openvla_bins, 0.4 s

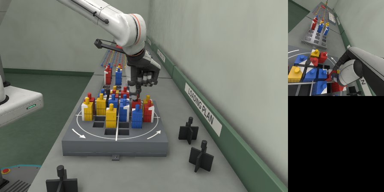R -29 -5 801, -6 91 41, 38 -35 86, 1, tips 22 49 176, 24 79 179, 9 64 89, -15 61 79, -31 59 73. Camera 443, 7 -92 -37

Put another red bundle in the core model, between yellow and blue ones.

128 117 126 128 128 128 10 127 122 129 127 135 129 128 128 128 128 128 128 127 128 128
